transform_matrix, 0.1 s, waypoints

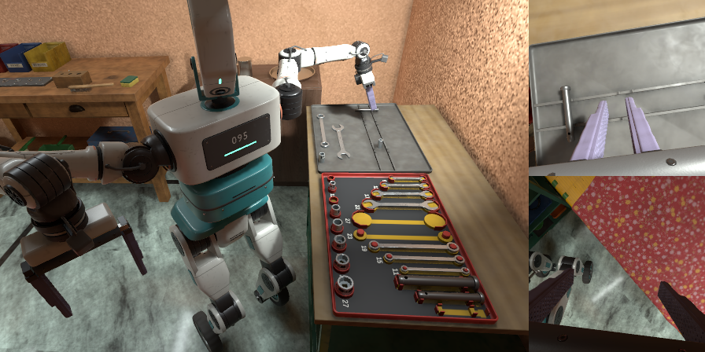R 299 -412 258, 0 0 -100, 0 -100 0, 128. L -25 796 96, 22 25 -94, 76 -65 1, 27. Base. Camera 773 -359 787, -64 44 -63, 60 80 -5
right matrix: 1.000 0.000 0.001 0.299 0.000 -1.000 0.001 -0.412 0.001 -0.001 -1.000 0.258; gripper: 0.128
left matrix: 0.613 0.758 0.223 -0.025 0.717 -0.652 0.246 0.796 0.332 0.009 -0.943 0.096; gripper: 0.027
base: 0.000 0.000 0.000

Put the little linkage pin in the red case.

right matrix: 1.000 0.000 0.001 0.299 0.000 -1.000 -0.001 -0.412 0.001 0.001 -1.000 0.258
left matrix: 0.609 0.759 0.228 -0.091 0.712 -0.651 0.264 0.858 0.349 0.002 -0.937 0.081
